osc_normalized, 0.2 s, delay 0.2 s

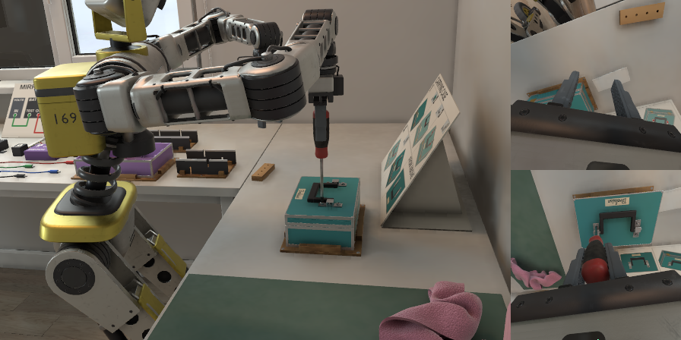R 428 -73 242, -1 0 -100, 12 99 0, 29. L 341 201 202, 0 0 -100, 71 71 0, 52. Base. Camera 281 -1114 552, 1 94 -34, 100 -3 -6

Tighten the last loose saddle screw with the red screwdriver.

[0.000, -0.007, 0.000, 0.012, -0.003, -0.691, 0.99, 0.000, 0.000, 0.000, 0.000, 0.000, 0.000, 0.06, 0.000, 0.000, 0.000]
